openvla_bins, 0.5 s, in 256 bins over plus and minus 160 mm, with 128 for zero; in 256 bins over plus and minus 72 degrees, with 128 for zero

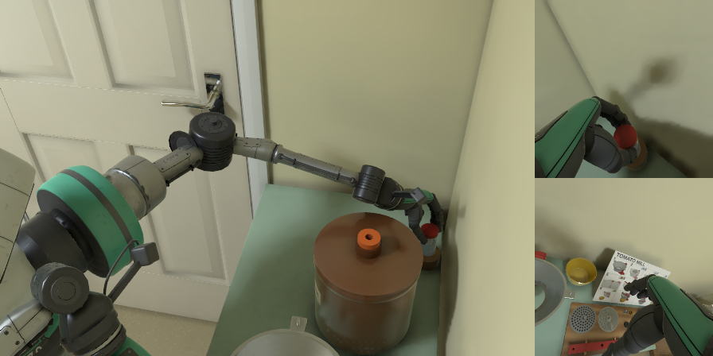R -124 294 742, 5 73 68, 76 41 -50, 96, tips 15 -12 123, 21 106 124, 4 106 125, -13 107 122, -28 104 102. L 355 118 1332, 37 83 42, -68 55 -49, 29, tips 15 -23 124, 23 -67 125, 7 -68 125, -10 -41 60, -21 -41 54. Base. Camera 1109, -5 -73 -68

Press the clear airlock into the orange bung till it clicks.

128 128 128 128 128 128 255 128 128 128 128 128 128 128 128 128 128 128 128 128 128 128 121 100 99 128 128 128 37 128 128 128 128 128 128 128 128 128 128 126 125 127 127 126 128 128 128
